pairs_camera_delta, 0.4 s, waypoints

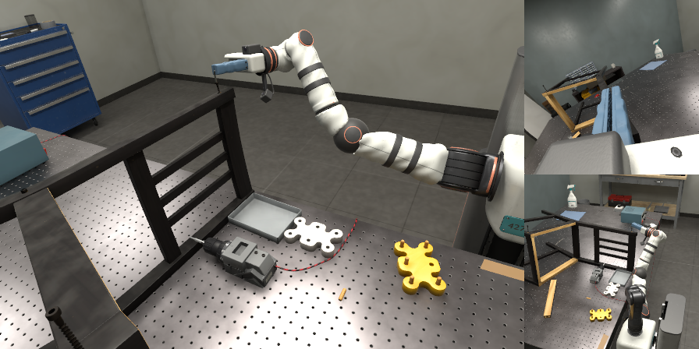R -101 -247 814, -80 31 -50, -59 -27 76, 3. Camera 627, -10 -82 -56

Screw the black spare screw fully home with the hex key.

position x=+1 y=+2 z=+0 rotation rx=+1.9 ry=+3.1 rz=-0.8 grip=-3
